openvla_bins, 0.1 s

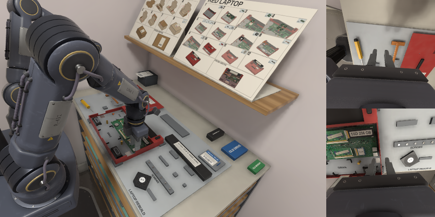R -114 149 733, -10 82 56, 59 50 -63, 26. L -394 -143 1078, -10 83 56, 80 -26 53, 22. Base. Camera 620, 10 -83 -55

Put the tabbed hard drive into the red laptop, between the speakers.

147 130 128 128 128 128 27 128 128 128 128 128 128 50 128 128 128
